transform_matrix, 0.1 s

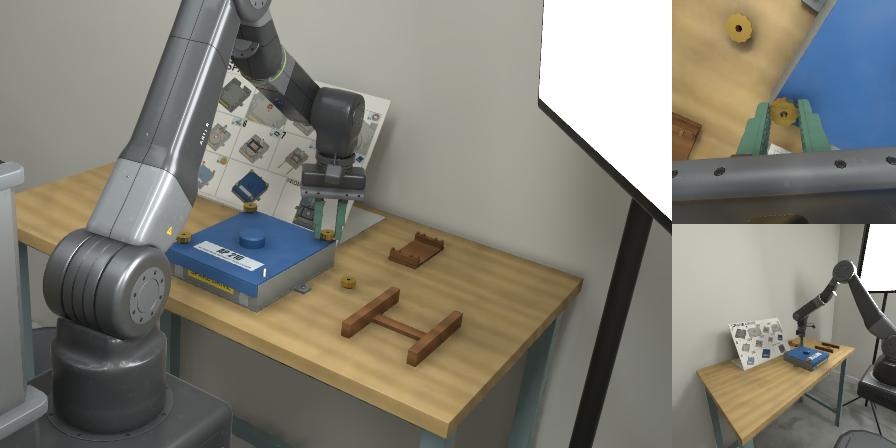R 602 13 72, 0 0 -100, -58 81 0, 26. Base. Camera -608 -710 716, 79 46 -41, 54 -84 9
matrix: -0.815 -0.580 -0.001 0.602 -0.580 0.815 0.002 0.013 -0.001 0.002 -1.000 0.072; gripper: 0.026
base: 0.000 0.000 0.000

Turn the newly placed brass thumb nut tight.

matrix: -0.990 -0.138 -0.005 0.601 -0.138 0.990 -0.005 0.014 0.006 -0.004 -1.000 0.071; gripper: 0.000
